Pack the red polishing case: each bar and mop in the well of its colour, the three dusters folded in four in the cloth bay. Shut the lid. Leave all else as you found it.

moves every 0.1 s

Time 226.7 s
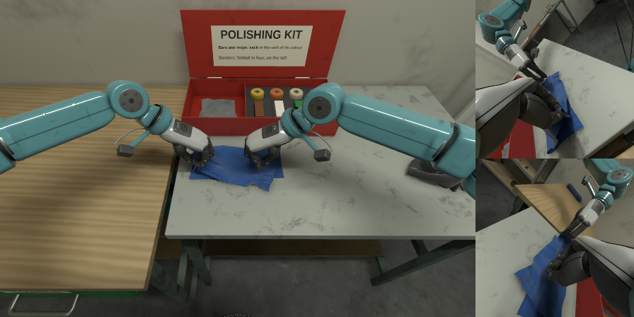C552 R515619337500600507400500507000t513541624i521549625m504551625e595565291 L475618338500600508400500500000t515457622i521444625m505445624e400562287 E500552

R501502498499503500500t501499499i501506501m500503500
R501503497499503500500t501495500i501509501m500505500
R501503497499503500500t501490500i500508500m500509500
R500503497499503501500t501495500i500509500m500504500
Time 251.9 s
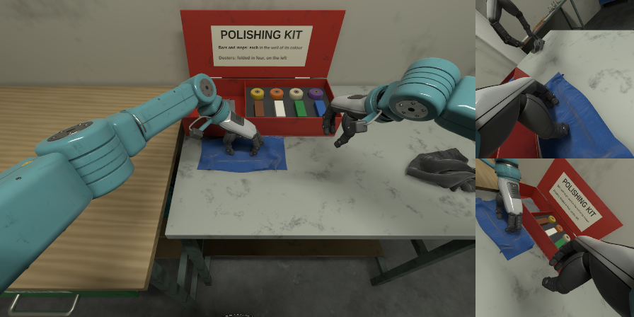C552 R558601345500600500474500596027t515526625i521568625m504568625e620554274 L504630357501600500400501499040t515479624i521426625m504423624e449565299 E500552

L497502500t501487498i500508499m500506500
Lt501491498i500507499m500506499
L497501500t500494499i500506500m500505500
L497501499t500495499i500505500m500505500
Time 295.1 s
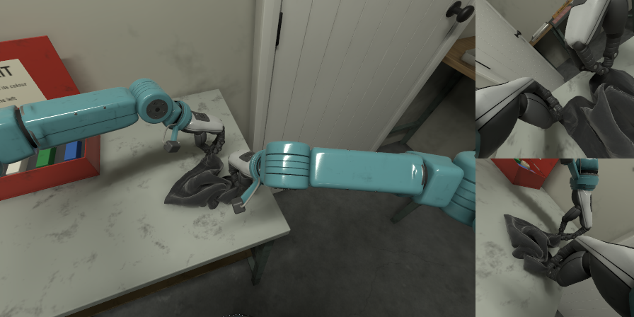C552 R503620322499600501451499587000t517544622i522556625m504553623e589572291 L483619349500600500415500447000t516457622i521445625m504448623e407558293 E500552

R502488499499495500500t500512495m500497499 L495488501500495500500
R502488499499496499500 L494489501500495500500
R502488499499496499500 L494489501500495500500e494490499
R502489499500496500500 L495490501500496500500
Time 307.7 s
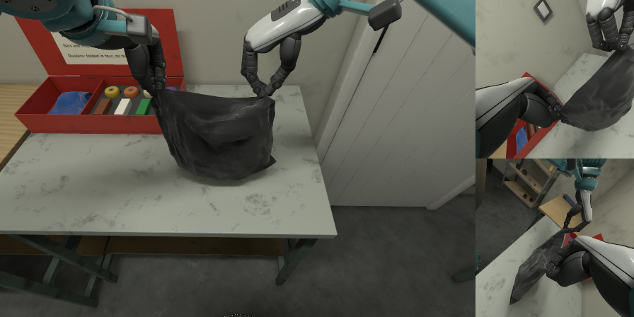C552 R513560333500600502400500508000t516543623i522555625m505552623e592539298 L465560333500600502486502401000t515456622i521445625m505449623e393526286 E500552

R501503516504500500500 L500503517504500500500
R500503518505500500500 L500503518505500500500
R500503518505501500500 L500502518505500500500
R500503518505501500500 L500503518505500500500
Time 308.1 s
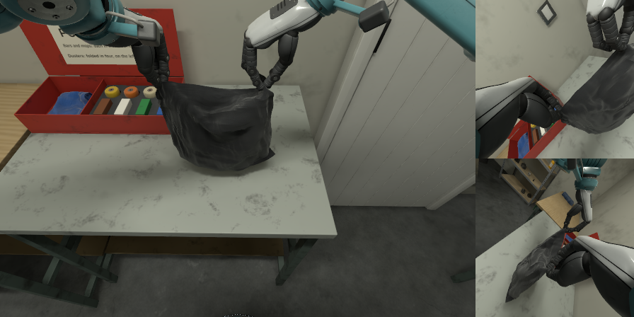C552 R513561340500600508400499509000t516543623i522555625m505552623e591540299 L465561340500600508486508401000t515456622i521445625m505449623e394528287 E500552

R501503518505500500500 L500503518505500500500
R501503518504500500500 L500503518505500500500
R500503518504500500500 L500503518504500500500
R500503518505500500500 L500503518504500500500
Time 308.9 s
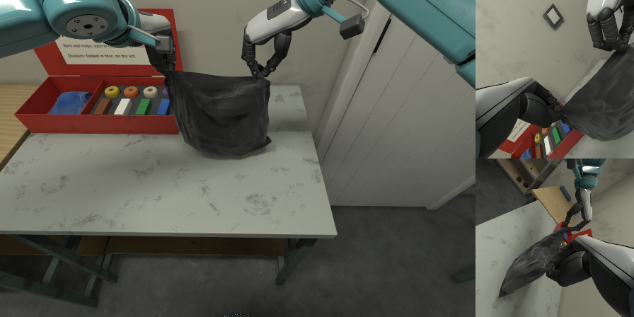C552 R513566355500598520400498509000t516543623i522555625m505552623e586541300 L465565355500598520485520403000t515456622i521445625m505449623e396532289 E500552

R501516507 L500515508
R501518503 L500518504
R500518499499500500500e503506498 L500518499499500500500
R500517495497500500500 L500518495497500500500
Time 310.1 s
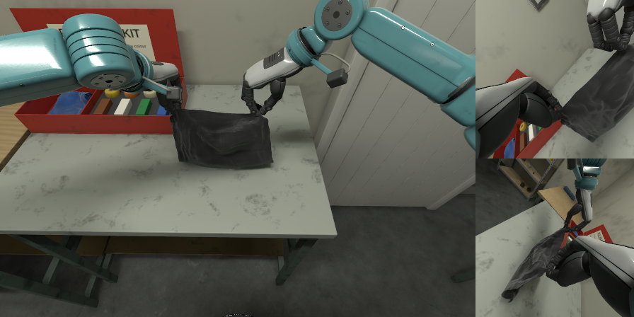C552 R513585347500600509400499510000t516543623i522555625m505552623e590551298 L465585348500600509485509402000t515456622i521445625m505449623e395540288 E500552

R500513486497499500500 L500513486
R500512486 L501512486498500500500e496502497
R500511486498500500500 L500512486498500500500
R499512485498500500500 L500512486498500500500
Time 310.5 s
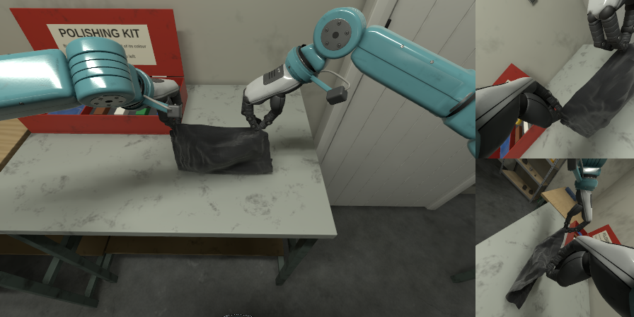C552 R513590342500600506400500509000t516543623i522555625m505552623e592554296 L465590342500600506486506401000t515456622i521445625m505449623e393542287 E500552

R499512485498500500500 L500512485498500500500
R500512486498500500500 L499512485497500500500
R500511486498500500500 L499511486
R500511486497500500500 L500512486498500500500
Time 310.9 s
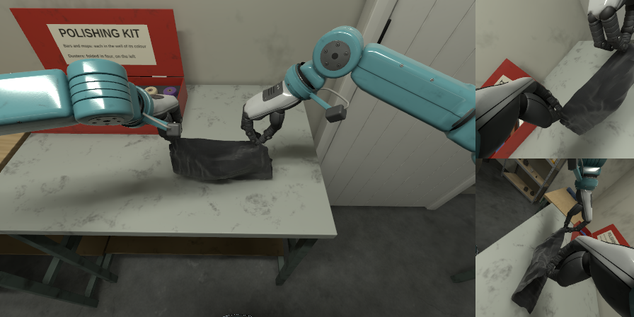C552 R513595336500600503400500509000t516543623i522555625m505552623e595557294 L465595336500600503486503401000t515456622i521445625m505449624e392544286 E500552

R500512486 L500512486498500500500
R500511487498500500500 L500511487498500500500
R500508490e505501497 L500508490
R500505493499500500500 L500505494499500500500
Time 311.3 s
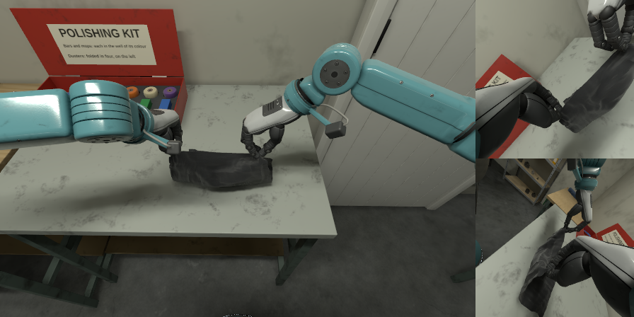C552 R513599330500600500400500509000t516543623i522555625m505552623e597559292 L465599331500600501486501401000t515456622i521445625m505449624e391547285 E500552

L500502497
hold
hold
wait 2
R500501501 L500501502
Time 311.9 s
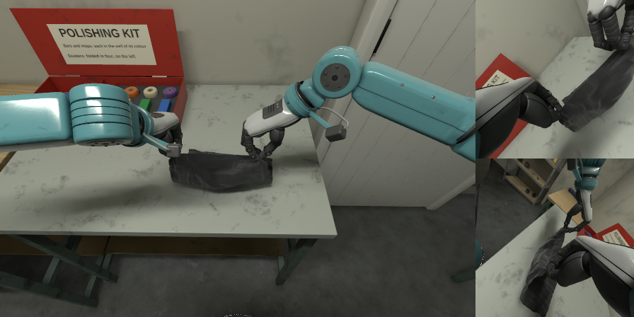C552 R513600329500600500400500509000t516543623i522555625m505552623e597559292 L465600330500600500486500401000t515456622i521445625m505449624e391547284 E500552

R500503503 L501502504
R501505507 L501505508501500500500
R502507509500501500500 L501507511
R502508511 L501507513502500500500
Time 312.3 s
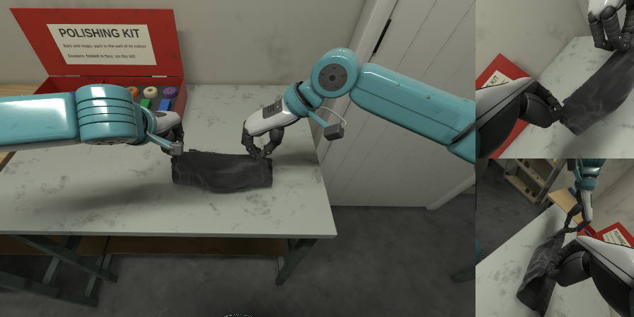C552 R514601331500600500400500509000t516543623i522555625m505552623e596560292 L465601332500600501486501401000t515456622i521445625m505449624e392548285 E500552

R502509511 L502507514e504501504
R502508511 L502508514502500499500e505501504
R502509510500501500500 L502508513
R501509510 L501508513502500500500
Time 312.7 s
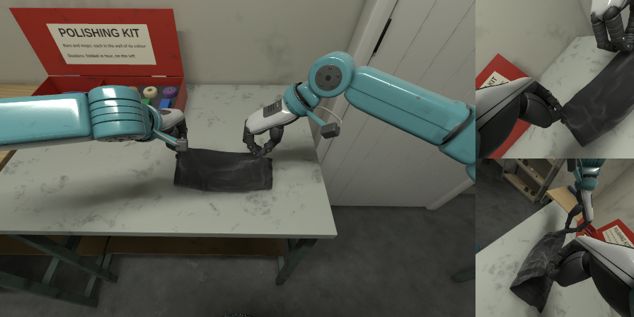C552 R514605336500600500401500510000t516543623i522555625m505552623e594561293 L466605338501600503486503401000t515456622i521445625m505449624e394549286 E500552

R501510510 L501509513502500500500
R501510510 L502509512
R501509509 L501510511501500500500
R502509508 L501510510502500500500
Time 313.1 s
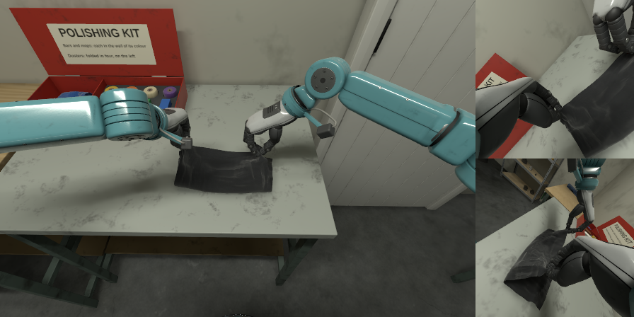C552 R515609340500600499401500511000t516543623i522555625m505552623e592563293 L467608344501600505486505401000t515456622i521445625m505449624e396551288 E500552

R502509507501501500500 L501510509
R501510507 L502509509
R501510507 L501510509501500500500
R501510506 L501511509
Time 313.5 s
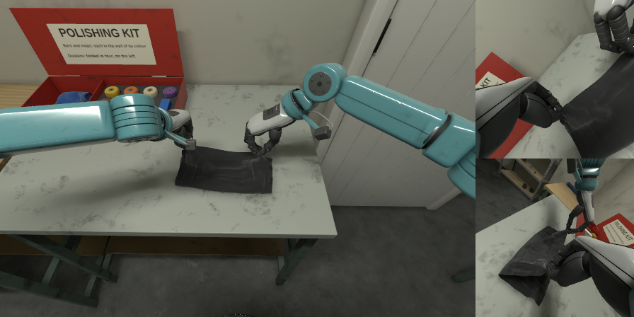C552 R515613343500600500401500512000t516543623i522555625m505552623e590565294 L467613348501600507486507401000t515456622i521445625m505449624e398553289 E500552

R501510506 L501511508502500499500
R501510507500501500500 L501510508
R501510507 L501510508
R501510506 L501510509501500500500
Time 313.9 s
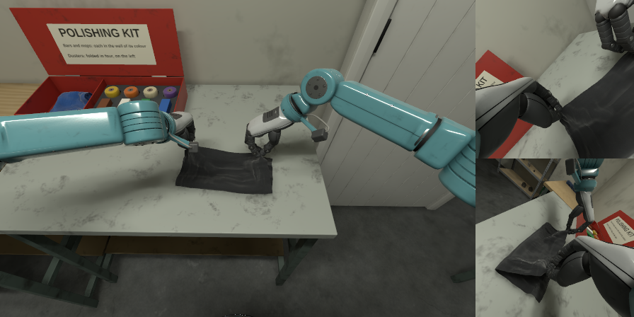C552 R516617346500600500401500512000t516543623i522555625m505552623e588566294 L468617351501600508486508401000t515456622i521445625m505449624e400556289 E500552

R501510506 L501511509
R501509506 L501511508502500500500
R501509506 L501509507
R501507505 L501507506
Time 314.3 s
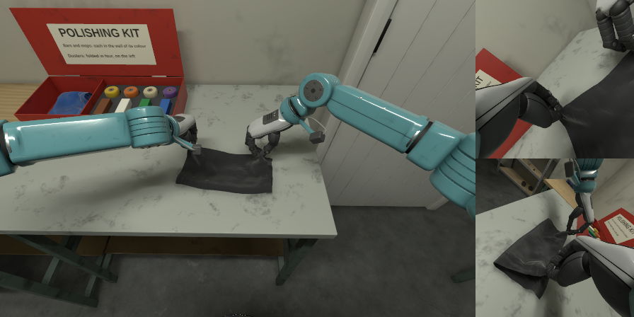C552 R516621348500600500401500512000t516543623i522555625m505552623e586568294 L468621354501599510486510402000t515456622i521445625m505449624e402559290 E500552

R500504503 L501504504
L500502502
hold
R500500500
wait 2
R501501501 L500501500
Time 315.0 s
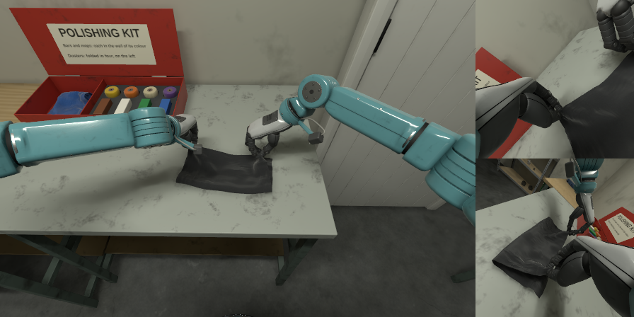C552 R516622349500600500401500513000t516543623i522555625m505552623e585568294 L468622356501599510486510402000t515456622i521445625m505449624e402559290 E500552

R501503501 L500503501e502498502
R501506501 L501505502499500500500
R501507502 L501507503
R501508502 L501508504499500500500
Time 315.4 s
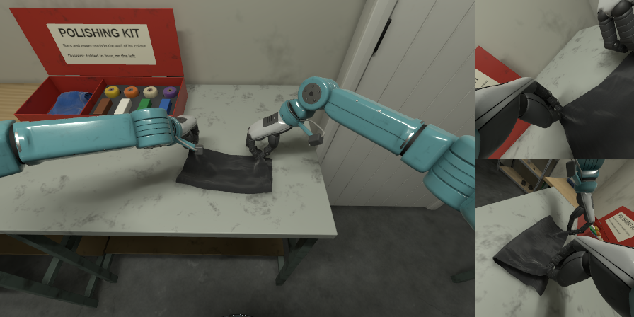C552 R517624350500600500401500513000t516543623i522555625m505552623e584569294 L469624356501600509486509401000t515456622i521445625m505449624e403559291 E500552

R501509502 L501509504499500500500
R502509502 L501508503498500500500
R502508502 L501508503
R501506502 L501506503
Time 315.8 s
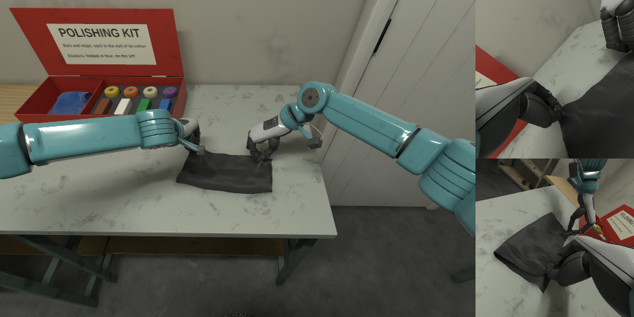C552 R517628351500600500401500513000t516543623i522555625m505552623e583570294 L469628358501600507486507401000t515456622i521445625m505449624e405561291 E500552

R501504501
L500501501
hold
hold
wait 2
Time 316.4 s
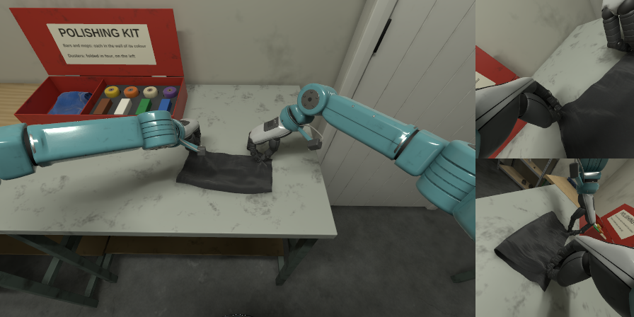C552 R518629351500600500401500513000t516543623i522555625m505552623e583571294 L469629358501600507486507401000t515456622i521445625m505449624e406561291 E500552

L500500500499500500500i499511496
R501500500t500508497i498492497m500499500 L500500501t501493497i499508497m500501500
R502500500t499499500i499499499m500504501 L501499502t501502500i500502499m500496501
R503500500t499491502i499505500m500508502 L501499502t500510502i500495500m499491502
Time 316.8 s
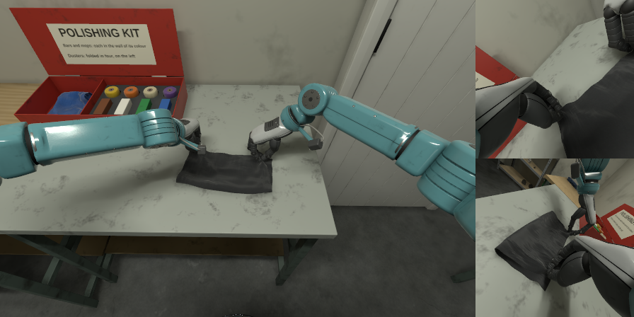C552 R518629351500600500401500513000t515543623i521556625m504554624e583571294 L469629359501600506486507401000t515457622i521445625m505447624e406561292 E500552

R503499500i500503500m500506502 L500500502499500501500t500509502i500496500m499493501
Rt500487502i500508501m500508501 L500500502t500513502i500491501m500491501
R502500500t500495500i500503500m500503500 L500500502499500500500t500505501i500497501m500497500
R503500500t500493500i500506500m500506500 Lt500507500i500494500m500494500
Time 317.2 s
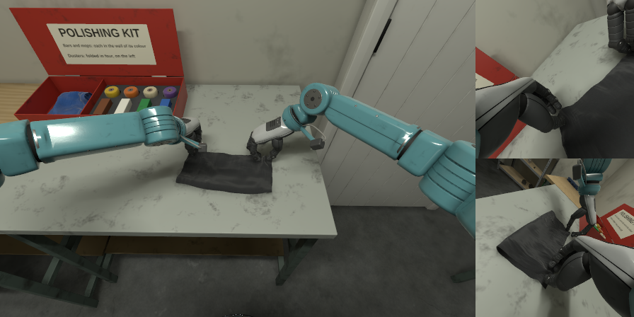C552 R519629351500600500401500513015t515532624i521562625m504562625e584571293 L469629359501600505486505401016t515469625i521438626m504438625e407561292 E500552

R503500500t500499500i500501500m500501500 L500499501499500500500t500501500i500499500m500499500
R502500500t500494500i500506500m500506500 L500499501t500506500i500494500m500494500
R502500499t500498500i500502500m500502500 L500500502t500502500i500498500m500498500
R502499499t500493500i500507500m500507500 L500500502499500500500t500506500i500493500m500493500
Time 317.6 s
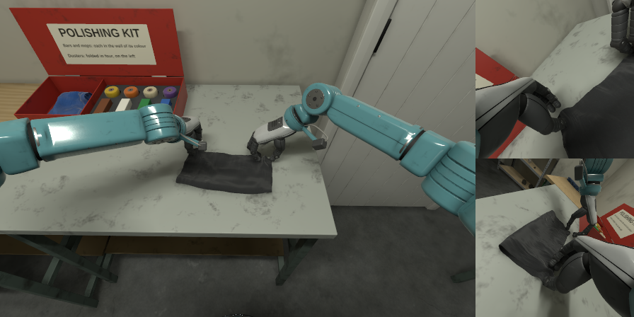C552 R520629351500600500401500513024t515527624i521566625m504566625e585571293 L469628360501600504486504401024t515473625i521434625m504433625e408560293 E500552

R502497500 L500498501t500501500i500499500m500499500
R502491500500501500500e506493501 L500491501499501500500t500504500i500496500m500496500
R503484500500502500500e509490501 L500484501499502500500
R504479500500503500500e510489501 L500479501499503501500
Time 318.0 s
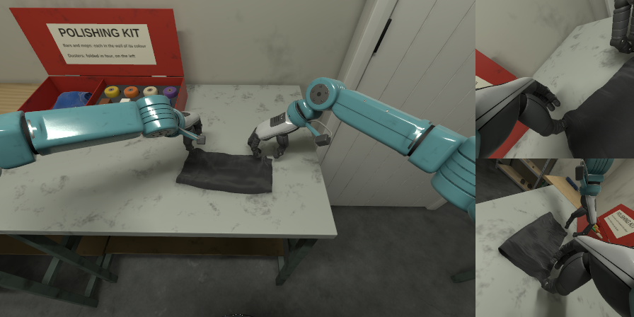C552 R521624351500600500401500514033t515523624i521571625m504571625e587569293 L469624360501600503484503401032t515477625i521430625m504429625e407558293 E500552

R504478499 L500478501498503501500
R503478499500502500500 L500478500498503500500
R503480500499502500500 L499480500498503500500
R502484500 L500484500
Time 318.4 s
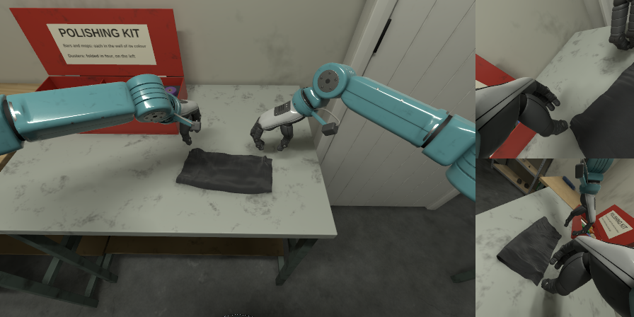C552 R523615351500600500402500517034t515523624i521571625m504571625e590565294 L469615360500600500480500402033t515477625i521429625m504429625e406553294 E500552

R501489500500501500500 L500490500
L500495500500501500500
R500499500
hold
hold
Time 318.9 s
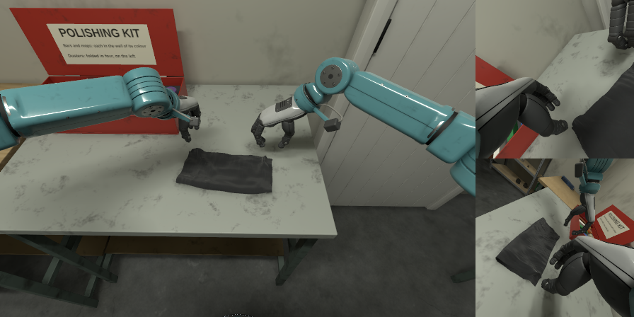C552 R523614350500600500402500518034t515523624i521571625m504571625e591564294 L469613360500600500478500402033t515477625i521429625m504429625e405552294 E500552

R502499500500501500500 L501501500500502500500t501501500i500499500
R504497499500503500500 L502501499500505500500t501502500i500498500m500498500e499496500
R508495499500506500500 L504500497500509500500
R512494498500509500500 L506499496500513500500t500502500
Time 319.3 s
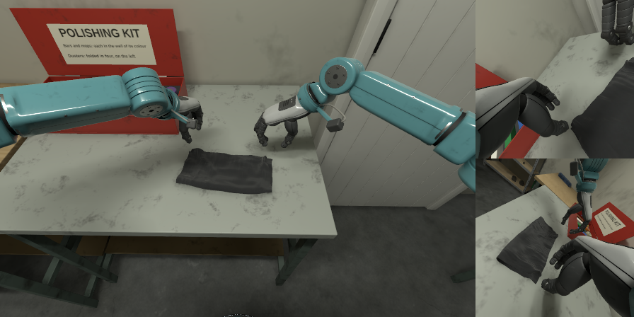C552 R525612350500600500403500524034t515523624i521571625m504571625e593563293 L470614360500600500469500405036t515479625i521427625m504427625e405551294 E500552

R514493498500511501500 L507500495500516500500i500499500m500499500
R514493498500511501500 L507500495500517500500t500502500i500498500m500498500
R514493498500511500500 L507500495500517500500t500502500
R514493498500511500500 L507500495500517500500t500502500i500498500m500498500
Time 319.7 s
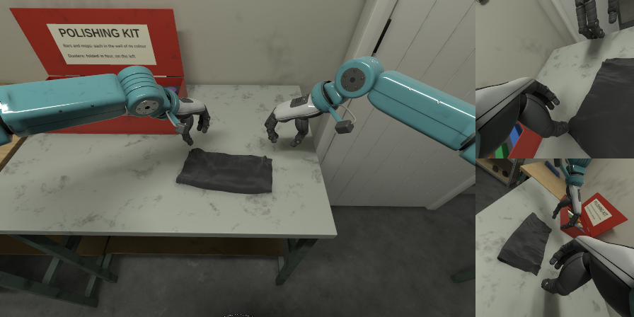C552 R531609349500600500408500539034t515523624i521571625m504571625e600562289 L473614357500600500448500415040t515480624i521426626m504425625e404550293 E500552

R514493498500510500500 L507500495500517500500t500502500
R514493497500510500500 L507500495500517500500t500502500i500498500m500498500
R515494497500511500500 L507500495500517500500t500502500
R515494497500511500500 L507500495499517499500t500502500i500498500m500498500
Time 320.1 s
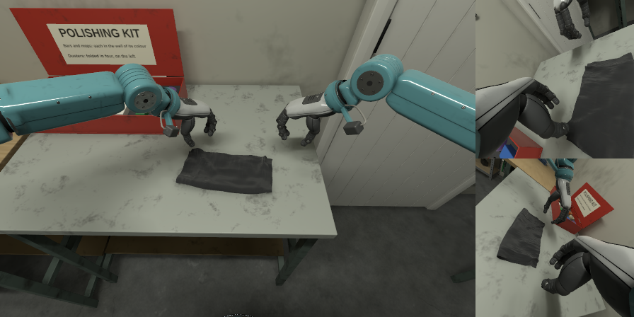C552 R537606348500600500415500553034t515523624i521571625m504571625e607560285 L476614355500600500429500430044t515482624i522424626m504423625e404550293 E500552

R514495497500511500500 L507501494499517500500t500502500
R512496498500511500500e511493493 L507501494500517500500t500502500i500498500m500498500e505501503
R511497498499511500500 L507501494500517500500t500502500e506502503
R510496498500510500500t500501500i500499500m500499500 L507501495500517500500t500502500e507504503
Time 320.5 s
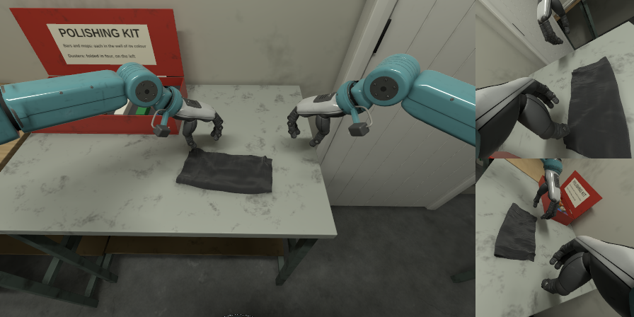C552 R542605347500600500424500566034t515523624i521571625m504571625e611558282 L479614353500600500414500449048t515485624i522422626m504421625e406551294 E500552

R510496497500510500500 L509503493500518500500m500499500
R511497498500511500500 L511504492500517500500
R511498498500511500500 L512505491500517500500
R510498497500511500500t500501500i500499500m500499500 L512505490500517499500
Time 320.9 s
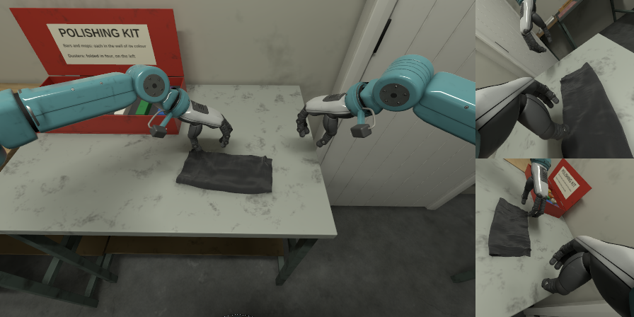C552 R546604346500600500435500576032t515523624i521570625m504570625e615557279 L484616350500600500404500472049t515485624i522422626m504421625e410554296 E500552

R510498497500511500500 L512506489500517499500
R511498497500511500500 L513506489500517500500
R511498497500510500500 L513507490500517500500
R511498497499510500500t500501500 L512508491500517500500
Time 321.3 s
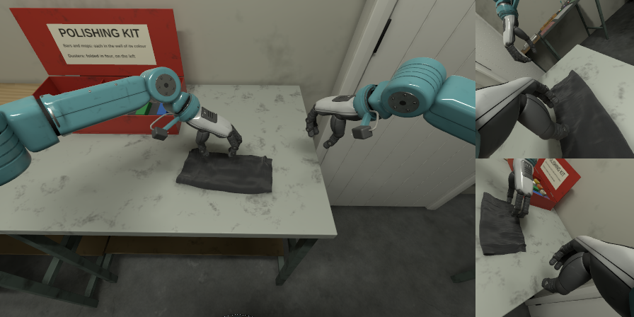C552 R551603345500600500448499585030t515524624i521569625m504569625e618557276 L489618345501600500400501497049t515486624i522422626m504421625e415558297 E500552

R511498498499511500500i500499500 L510509492500515499500
R510498498500511500500 L509509493500512499500
R510498497500511500500m500499500 L507510494500507500500
R511498497500511500500t500501500 L507512495e506502501
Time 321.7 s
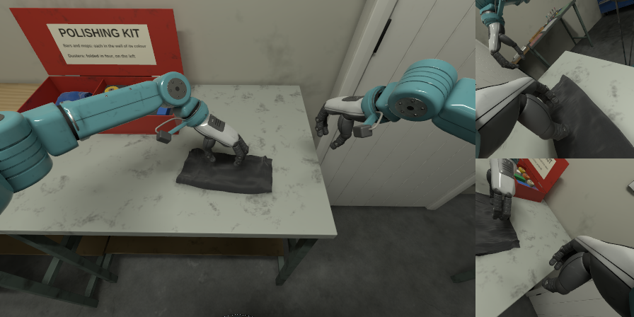C552 R555602344499600500462500593029t515525624i521568625m504569625e620556274 L492622342501600499401501511049t515486624i522422626m504421625e421561298 E500552

R510498497500510500500 L505513497
R510498497500509500500 L503512498
R507499498500507500500 L502509499
R505499499500505499500 L501506500
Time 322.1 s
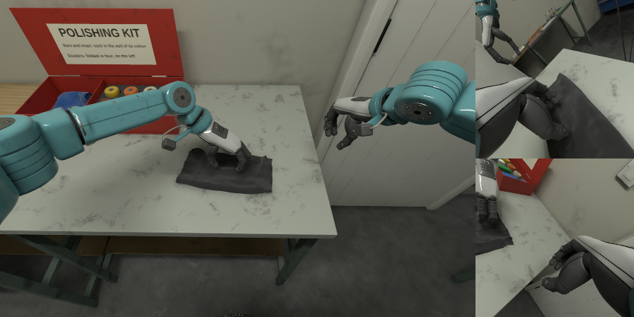C552 R559601343499600500474500596028t515525624i521568625m504568625e621556272 L494626342501600499401501511049t515486624i522422626m504421625e422562298 E500552

L501503500
hold
R500500500500500500500
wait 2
L500501500
L500502500
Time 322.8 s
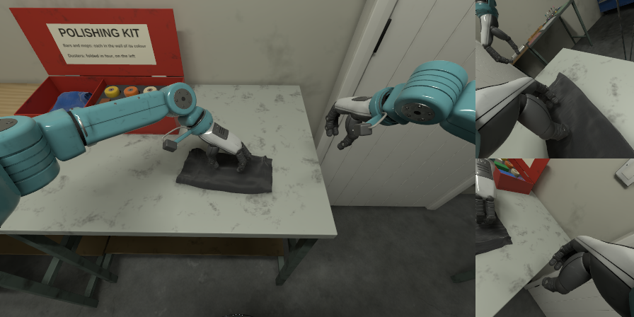C552 R559601343500600500475500597028t515525624i521568625m504568625e621556272 L494627342501600499401501511049t515486624i522422626m504421625e423563298 E500552

L500503500
L500504500
L500505500
L500505500
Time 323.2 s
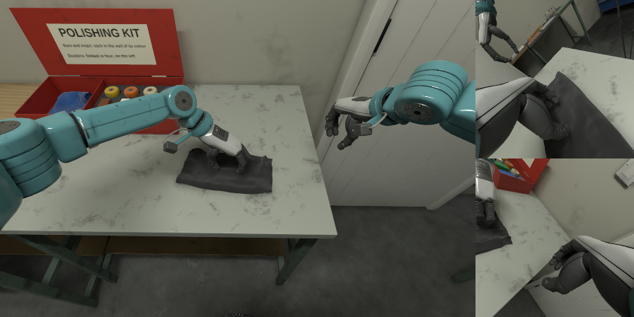C552 R559601343500600500475500597028t515525624i521568625m504568625e621556272 L494629341501600499401501511049t515486624i522422626m504421625e423564297 E500552

L500504500
L500504500
L500503500
L500503500
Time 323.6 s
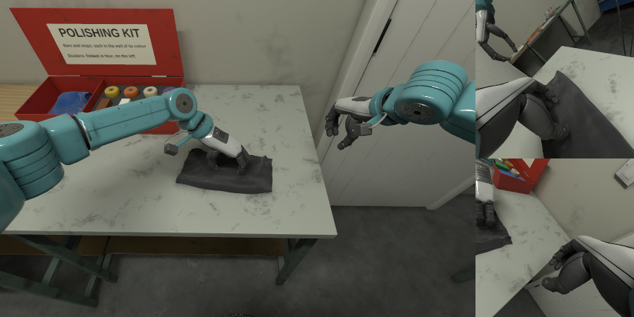C552 R559601343500600500475500597028t515525624i521568625m504568625e621556272 L494630342501600499401501511049t515486624i522422626m504421625e424565297 E500552

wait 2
Li499499500
Lt500498500i499501500m500502500
L499503500t501494500i500504500
Lt501488499i500508499m500504499
L498503500t501482497i500511498m500505499
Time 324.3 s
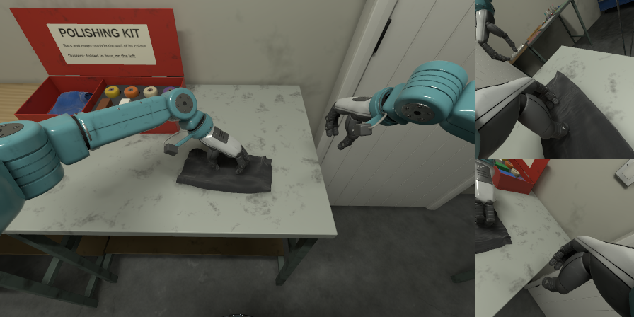C552 R559601343500600500475500597028t515525624i521568625m504568625e621556272 L494630342501600500401501511040t515480624i521427625m504424625e424565297 E500552

L498503500t501484497i500510498m500506499
Lt501488498i500508499m500506500
L498502500t501492499i500506500m500506500
Lt500494499i500505499m500505499
